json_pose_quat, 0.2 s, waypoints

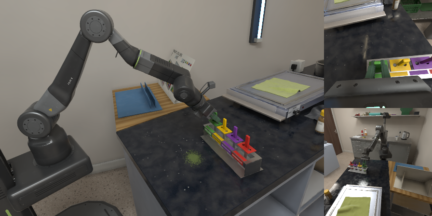R 649 -406 911, 62 -23 -75, -35 -94 0, 15. Base. Camera 4 -862 1366, 55 70 -45, 76 -64 -8
{"arm": {"position": [0.649, -0.406, 0.911], "rotation": [0.062, 0.920, -0.168, 0.349], "gripper": 0.015}, "base": [0.000, 0.000, 0.000]}

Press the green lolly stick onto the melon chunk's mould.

{"arm": {"position": [0.650, -0.406, 0.909], "rotation": [0.061, 0.922, -0.168, 0.343], "gripper": 0.032}}
